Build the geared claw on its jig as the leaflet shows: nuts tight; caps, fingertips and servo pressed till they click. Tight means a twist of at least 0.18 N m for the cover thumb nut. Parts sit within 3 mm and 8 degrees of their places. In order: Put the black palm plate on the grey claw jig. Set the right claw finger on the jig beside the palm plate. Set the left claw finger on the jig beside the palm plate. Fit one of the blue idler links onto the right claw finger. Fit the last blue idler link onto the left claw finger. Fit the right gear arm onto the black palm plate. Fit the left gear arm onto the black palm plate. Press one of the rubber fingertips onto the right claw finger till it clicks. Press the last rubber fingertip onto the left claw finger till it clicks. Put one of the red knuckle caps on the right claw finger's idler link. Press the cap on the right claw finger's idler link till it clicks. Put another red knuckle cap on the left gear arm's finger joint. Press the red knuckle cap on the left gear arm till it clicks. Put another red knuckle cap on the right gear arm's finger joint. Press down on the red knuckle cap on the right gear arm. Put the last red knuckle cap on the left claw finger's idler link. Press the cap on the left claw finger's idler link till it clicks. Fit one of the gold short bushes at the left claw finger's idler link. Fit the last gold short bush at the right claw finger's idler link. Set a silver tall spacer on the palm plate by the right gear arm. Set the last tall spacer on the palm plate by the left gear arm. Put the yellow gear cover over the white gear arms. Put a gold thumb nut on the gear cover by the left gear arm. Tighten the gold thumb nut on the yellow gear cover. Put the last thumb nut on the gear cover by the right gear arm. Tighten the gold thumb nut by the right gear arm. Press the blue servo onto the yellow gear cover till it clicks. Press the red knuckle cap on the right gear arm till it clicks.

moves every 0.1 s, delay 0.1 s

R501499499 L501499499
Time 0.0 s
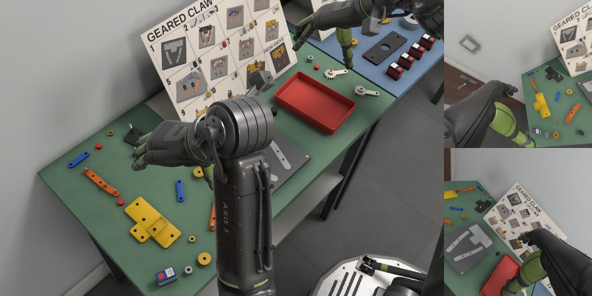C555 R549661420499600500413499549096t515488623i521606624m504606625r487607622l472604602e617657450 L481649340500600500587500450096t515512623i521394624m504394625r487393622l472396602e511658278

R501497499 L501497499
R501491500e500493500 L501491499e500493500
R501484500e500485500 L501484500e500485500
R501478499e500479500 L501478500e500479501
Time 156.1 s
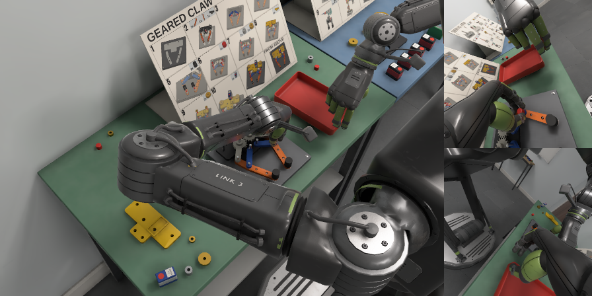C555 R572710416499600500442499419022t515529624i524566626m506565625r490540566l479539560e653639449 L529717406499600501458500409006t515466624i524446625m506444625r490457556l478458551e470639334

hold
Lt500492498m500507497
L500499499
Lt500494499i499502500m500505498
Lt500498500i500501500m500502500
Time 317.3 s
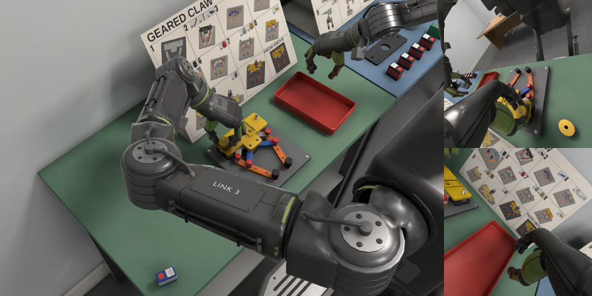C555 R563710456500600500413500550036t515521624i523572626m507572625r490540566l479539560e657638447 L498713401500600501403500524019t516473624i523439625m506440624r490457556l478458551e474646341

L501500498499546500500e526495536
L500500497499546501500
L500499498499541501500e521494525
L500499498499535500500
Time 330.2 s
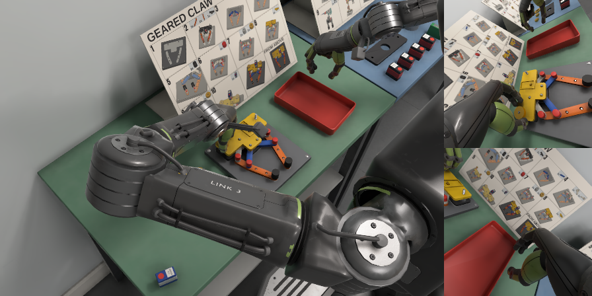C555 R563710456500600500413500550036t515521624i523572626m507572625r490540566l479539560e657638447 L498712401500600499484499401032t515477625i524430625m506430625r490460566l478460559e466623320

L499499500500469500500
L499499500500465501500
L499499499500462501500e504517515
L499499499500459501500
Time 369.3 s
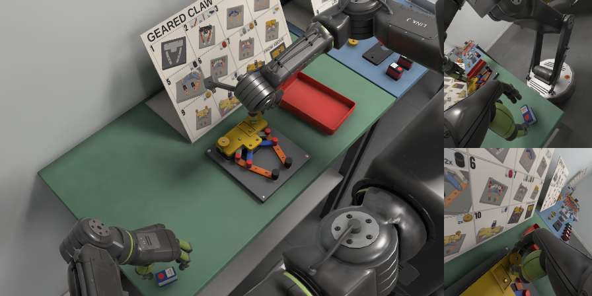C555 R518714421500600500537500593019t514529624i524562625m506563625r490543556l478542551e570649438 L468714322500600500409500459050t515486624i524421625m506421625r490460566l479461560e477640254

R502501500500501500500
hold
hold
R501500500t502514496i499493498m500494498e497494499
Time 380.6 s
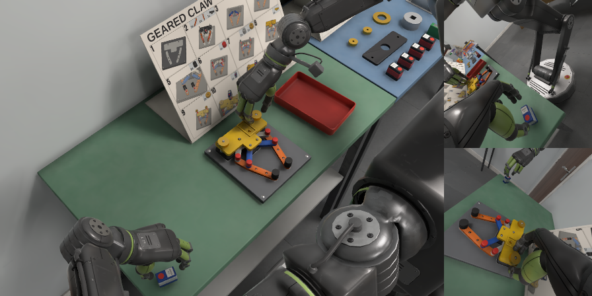C555 R518712422500600500424501435032t515524624i524571625m506571625r490540566l478539559e601633455 L468714322500600500409500459050t515486624i524421625m506421625r490460566l479461560e477640254

R500500499499458501500
R501499499500454500500
R501499499500452500500e459508484
R501499500500452500500
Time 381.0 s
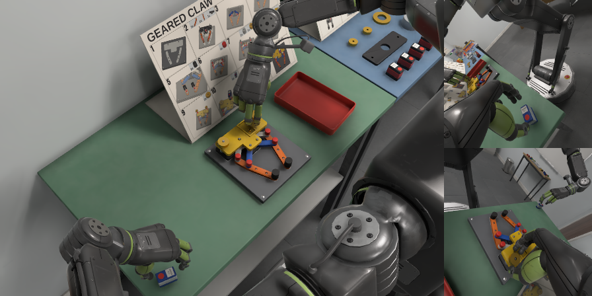C555 R517712421500600499489499401032t515524624i524571625m506571625r490540566l478539559e588645450 L468714322500600500409500459050t515486624i524421625m506421625r490460566l479461560e477640254

R502499500501452500500
R502500500501453500500e459499476
R502499500501458500500
R502499501501465500500e472493481
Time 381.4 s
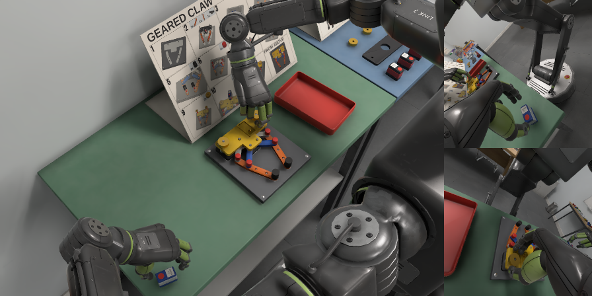C555 R517712421500600499548499412032t515524624i524571625m506571625r490540566l478539559e575646443 L468714322500600500409500459050t515486624i524421625m506421625r490460566l479461560e477640254

R501499501501479500500
R501498501501492500500
R502499501
hold
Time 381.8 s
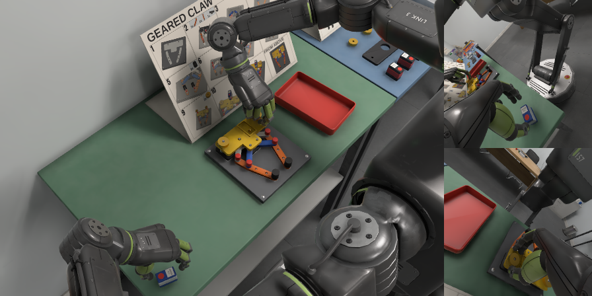C555 R517712421500600499570499428032t515524624i524571626m506571625r490540566l478539559e568644438 L468714322500600500409500459050t515486624i524421625m506421625r490460566l479461560e477640254

hold
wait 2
R501500499
hold
hold
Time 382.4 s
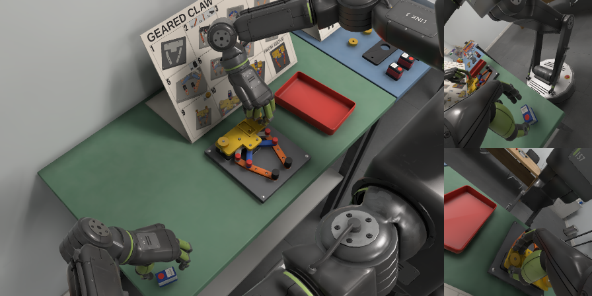C555 R517713421500600499570500428032t515524624i524571625m506571625r490540566l478539559e568644437 L468714322500600500409500459050t515486624i524421625m506421625r490460566l479461560e477640254

hold
Rt500505500i500495500m500496500
hold
Rt500505500i500494500m500496500
Rt500499500i500494500m500496501
Rt500499500i500497500m500496501
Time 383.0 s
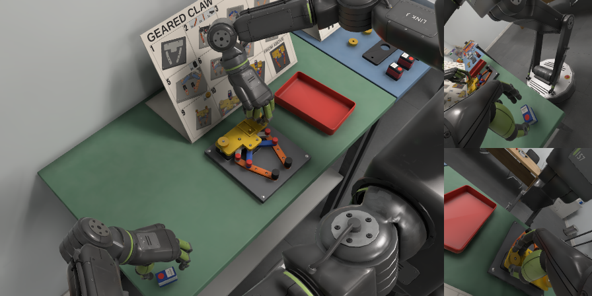C555 R517713421500600499570500428024t515527625i524566626m506567625r490540566l478539559e568644437 L468714322500600500409500459050t515486624i524421625m506421625r490460566l479461560e477640254

Ri500500499m500495500
Rm500494500
Rt501508498i499494499m500497498
Rt501516496i499490498m499494497r500500497l501500498
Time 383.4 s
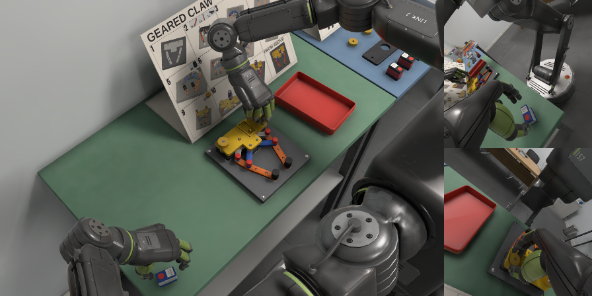C555 R517712421500600499570499428023t515526625i524565625m507563627r490540566l478539559e568644437 L468714322500600500409500459050t515486624i524421625m506421625r490460566l479461560e477640254

Rt502522493i498488497m499491495
Rt501516496i498492498m500492497r500500497l501500497
Rt501513496m500493497r500500497
R501499500500505500500r500500497l500500498
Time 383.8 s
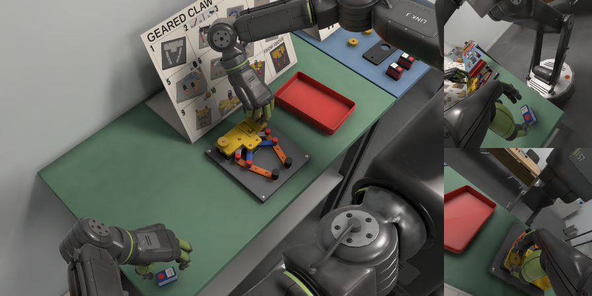C555 R517713421500600499569499428019t515528624i524563626m506563625r490540563l479539557e568644437 L468714322500600500409500459050t515486624i524421625m506421625r490460566l479461560e477640254

R501500500500517500500r500500497l500500498
R502500500501530500500e520501515
R502501500501540500500t502515496i499491497r500501497l500501498
R501501501500545501500t503517496m500492497l500501498e535499522
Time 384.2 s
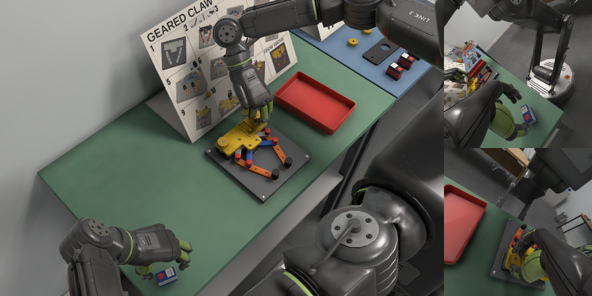C555 R517713421501600500549500413019t514528624i524562626m506562625r490540560l479540555e572644441 L468714322500600500409500459050t515486624i524421625m506421625r490460566l479461560e477640254

R501501501500547501500t503519495i498490497r500501498l500501498
R502501501500548500500t503520495m500491497r499501498l500501498e542494520
R502501501500548500500t503519494m500491496
R502501500500547500500t504519494i498489496r499501499l500501499
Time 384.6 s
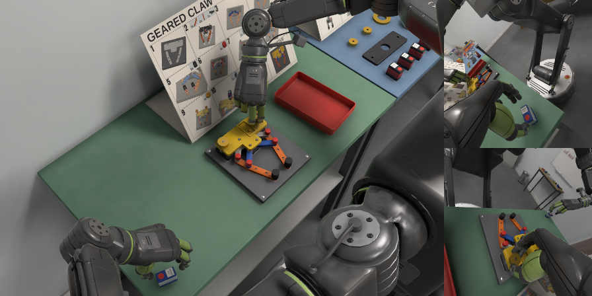C555 R517713421500600500473500404019t514529624i524562626m506563625r490542557l478541552e593642452 L468714322500600500409500459050t515486624i524421625m506421625r490460566l479461560e477641254

R502501500500544501500e527480508 Le501500500
R502502501501539501500
R502502501501533500500
R502501501500529500500
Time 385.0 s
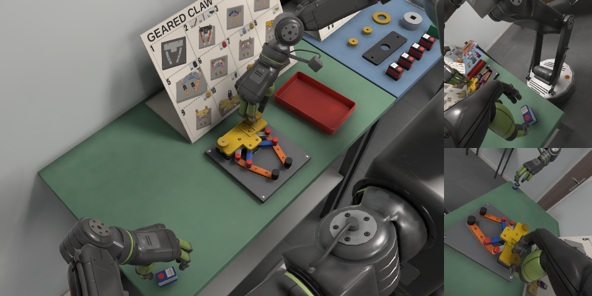C555 R517713421500600500422500438018t514528624i524562625m506562625r490542556l478542551e600631454 L468714322500600500409500459050t515486624i524421625m506421625r490460566l479461560e477641254

R502501501500523500500e484460491
R503501501501517500500e482463489
R503501500501514500500e489482493
R503501499500514499500
